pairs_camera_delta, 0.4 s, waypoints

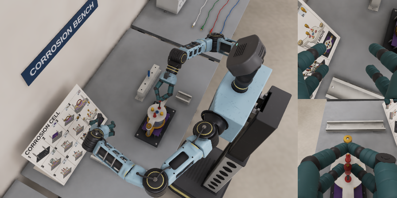R 56 -5 1408, -39 92 11, -89 -40 21, 0, tips 19 -4 130, 19 5 130, -19 12 131, -19 -10 131. L -215 127 1372, 6 -20 98, 99 12 -4, 59, tips 19 38 131, 19 -38 131, -19 -38 131, -19 37 131. Base. Camera 2329, 3 -50 -87

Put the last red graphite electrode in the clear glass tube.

R: position x=+0 y=+9 z=+16 rotation rx=-0.1 ry=+0.1 rz=+0.6 thumb thumb_x=+0 thumb_y=+23 thumb_z=-15 index index_x=+0 index_y=-34 index_z=-28 middle middle_x=+0 middle_y=-38 middle_z=-27 ring ring_x=+0 ring_y=+38 ring_z=-28 | L: position x=+1 y=+0 z=-1 grip=+1 thumb thumb_x=+0 thumb_y=+0 thumb_z=+0 index index_x=+0 index_y=+0 index_z=+0 middle middle_x=+0 middle_y=-1 middle_z=+0 ring ring_x=+0 ring_y=+0 ring_z=+0 | base forward=+0 left=+0 turn_left=+0.0
